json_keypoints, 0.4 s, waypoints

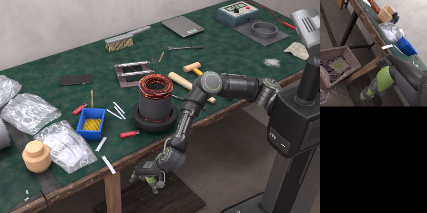R 600 -151 739, -1 1 -100, 56 -83 -2, 61, tips 16 -3 113, 17 100 109, 6 50 71, -12 46 64, -26 44 58. Camera 1015 686 1877, -38 -68 -63, -88 47 3
{"arm": {"points": [601.4, -152.4, 859.0, 577.1, -117.1, 739.8, 622.7, -184.5, 738.4], "thumb": [16.2, -2.5, 113.2], "index": [17.5, 100.2, 109.0], "middle": [6.0, 50.0, 70.8], "ring": [-12.0, 46.0, 63.9], "little": [-25.8, 44.1, 58.1]}}

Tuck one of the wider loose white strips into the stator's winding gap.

{"arm": {"points": [604.8, -129.3, 864.1, 597.8, -134.9, 740.6, 632.5, -182.6, 755.8], "thumb": [16.3, 12.7, 113.4], "index": [16.8, 87.0, 112.0], "middle": [6.0, 49.6, 70.8], "ring": [-12.0, 46.0, 63.8], "little": [-25.3, 44.2, 58.3]}}
